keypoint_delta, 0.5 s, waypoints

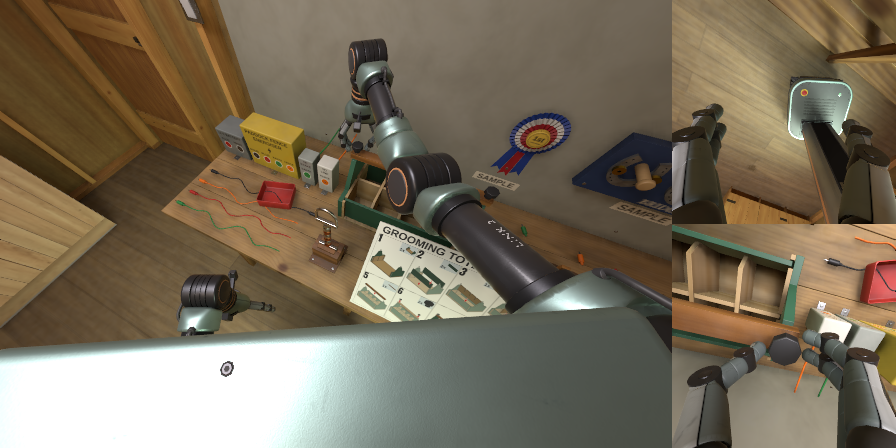R 68 488 558, 0 100 0, -99 0 16, 40, tips 0 -29 145, 12 28 147, -12 28 146. L -266 713 115, 0 100 0, 100 0 6, 126, tips 0 75 145, 12 -74 147, -12 -74 147. Base. Camera 742, 0 87 50, 100 0 0

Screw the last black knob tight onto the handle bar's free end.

R500500502478500561519499438t500500500i500500500m500500500 L500500500 B500500500
